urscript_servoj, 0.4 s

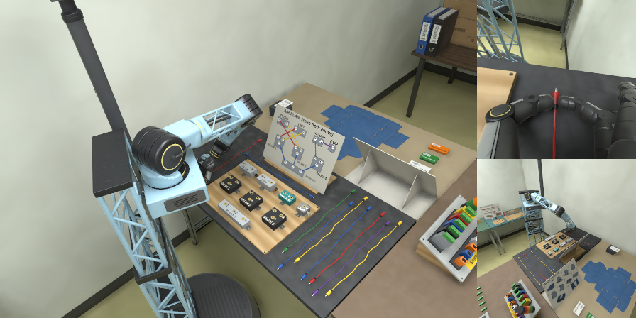R joints -32 102 40 75 -22 55 -52, 176 518 14, -75 -17 -64, -34 93 15, 5, tips 0 -16 158, 30 115 165, 0 12 160, -30 116 164. Torso joints 839. Camera 100 -960 1393, 17 74 -66, 94 -32 -11
servoj([-0.5560, 1.7751, 0.7046, 1.3059, -0.3840, 0.9651, -0.9061])
rq_move(246)
set_thumb([0.000, -0.016, 0.158])
set_index([0.030, 0.115, 0.165])
set_middle([0.000, 0.012, 0.160])
set_ring([-0.030, 0.116, 0.164])
set_torso([0.839])

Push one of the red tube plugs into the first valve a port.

servoj([-0.4949, 1.6382, 0.6975, 1.5371, -0.4586, 0.7582, -0.9239])
rq_move(255)
set_thumb([0.000, -0.010, 0.155])
set_index([0.030, 0.102, 0.174])
set_middle([0.000, 0.002, 0.155])
set_ring([-0.030, 0.103, 0.173])
